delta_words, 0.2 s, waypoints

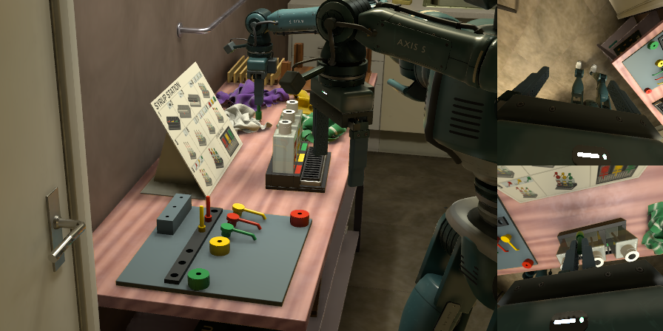R 29 669 2049, 0 100 0, 17 0 99, 8. L 129 446 1077, 0 100 0, -33 0 95, 110. Base. Camera 884, 0 39 92, 100 0 0

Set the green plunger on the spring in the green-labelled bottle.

R right 33 up 16 away 39 tipaway 0 close 2 L right 0 B500500500
